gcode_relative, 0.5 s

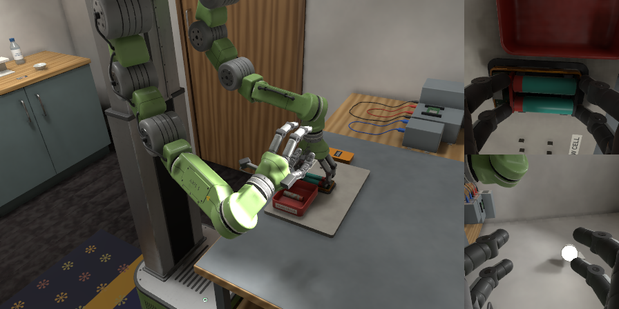R 507 -90 310, 15 96 24, -5 -24 97, 66, tips 19 -41 146, 18 41 147, -18 40 147, -18 -41 147. L 453 152 36, 8 5 -100, -100 -1 -8, 69, tips 18 44 147, 18 -40 146, -18 -40 146, -18 44 147. Base. Camera 809 -791 750, -50 69 -53, 83 55 -6

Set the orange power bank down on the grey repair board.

T1 G91 G1 X0.0 Y0.0 Z0.0 A0.0 B0.0 C0.0 S65.5
T2 G91 G1 X0.1 Y0.0 Z-3.6 A-2.9 B1.4 C0.0 S53.9
